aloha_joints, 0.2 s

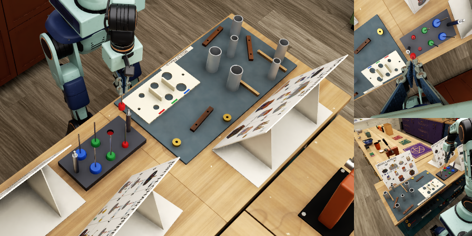R joints -11 21 -45 99 16 67 -31, 454 -191 236, 0 0 -100, -12 -99 0, 2. Torso joints 404. Base. Camera 1296 -801 1539, -41 42 -81, 62 78 9
[-0.194, 0.372, -0.777, 1.727, 0.284, 1.161, -0.544, 0.02, 0.404, 0.000, 0.000, 0.000]

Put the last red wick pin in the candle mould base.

[-0.129, 0.428, -0.750, 1.797, 0.326, 1.041, -0.622, 0.00, 0.404, 0.000, 0.000, 0.000]
